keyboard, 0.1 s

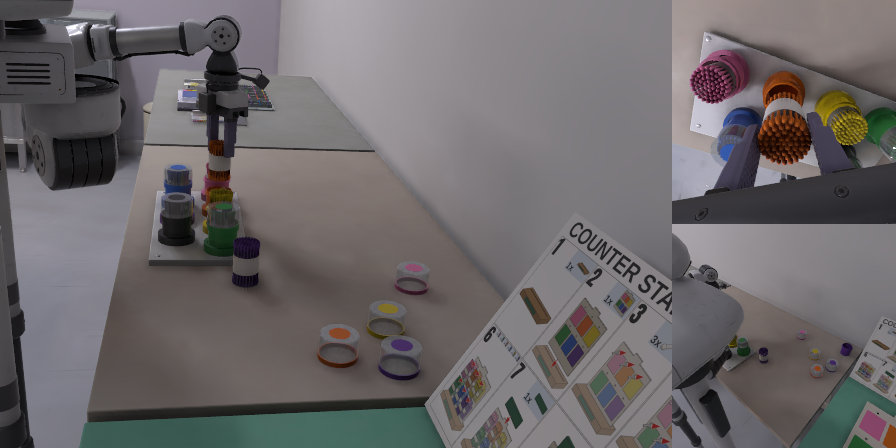R -199 392 1394, 1 100 0, 69 -1 -72, 44. Base. Camera 544, 3 36 93, 100 -8 0

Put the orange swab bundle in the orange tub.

> f5 w1 x1
